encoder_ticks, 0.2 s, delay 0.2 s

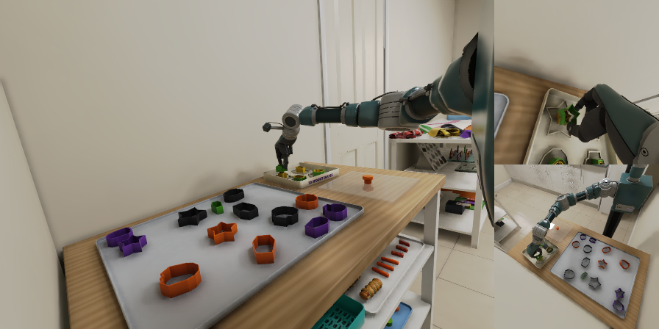R joints 67 59 -61 66 51 -65 43, 658 -496 921, 1 0 -100, 82 -57 0, 14, tips 15 25 124, 16 64 125, 7 45 63, -10 43 56, -22 42 51. Torso joints 666. Base. Camera 128 314 1147, 65 -73 -21, -75 -65 -12
2814,2718,1355,2802,2629,1309,2543,14,15,25,124,16,64,125,7,45,63,-10,43,56,-22,42,51,666,0,0,2048

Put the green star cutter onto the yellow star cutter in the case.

2808,2712,1356,2782,2633,1326,2528,0,17,38,121,17,53,122,7,45,63,-11,43,55,-21,42,51,666,0,0,2048
